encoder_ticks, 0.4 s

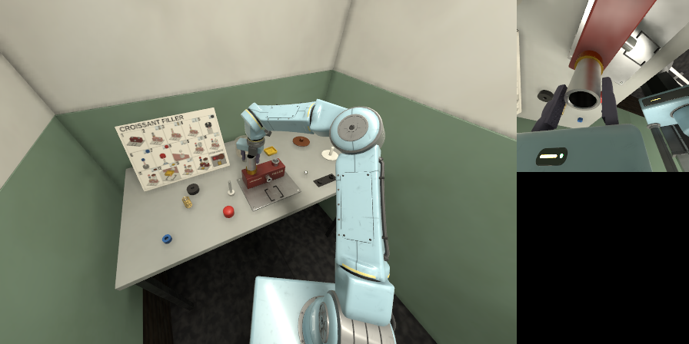R joints 6 48 58 84 -67 85 -132, 574 246 158, 1 -1 -100, -26 -96 1, 53. Torso joints 436. Base. Head 5 45. Camera 22 191 646, 70 6 -71, 8 -100 0
2119,2591,2709,3003,1283,3016,541,53,436,0,0,2048,2103,2563

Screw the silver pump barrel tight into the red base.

2119,2608,2725,2984,1265,3037,423,34,436,0,0,2048,2102,2562
